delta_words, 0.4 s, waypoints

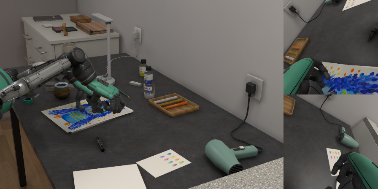R -106 528 1120, -1 100 -1, 100 1 1, 16, tips 17 25 106, 17 68 108, 6 44 74, -10 40 66, -22 39 60. L -206 631 1370, -2 100 1, -99 -2 13, 16, tips 18 -25 106, 17 -69 108, 6 -43 74, -10 -40 66, -21 -39 60. Camera 666, 0 38 93, 100 -1 0

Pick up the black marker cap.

R left 32 down 110 away 35 ccw 15 close 1t500499500i499500500m500500500r500500500l500500500 L left 49 down 8 away 152 tipaway 1 cw 21 tipleft 2 close 1t500500500i501500500m500500499r500500500l500500500
